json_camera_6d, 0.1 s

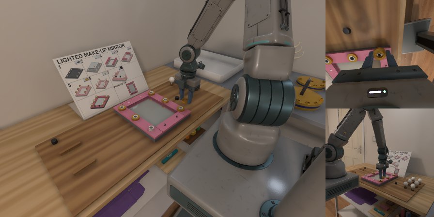R 109 -44 815, 0 80 59, 70 42 -57, 37. Base. Camera 534, 0 -81 -59
{"arm": {"position": [0.109, -0.044, 0.815], "rotation": [0.714, -0.415, 0.563, 0.700, 0.425, -0.574], "gripper": 0.037}, "base": [0.000, 0.000, 0.000]}

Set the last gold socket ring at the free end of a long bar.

{"arm": {"position": [0.069, -0.021, 0.783], "rotation": [0.714, -0.413, 0.565, 0.700, 0.422, -0.576], "gripper": 0.027}, "base": [0.000, 0.000, 0.000]}
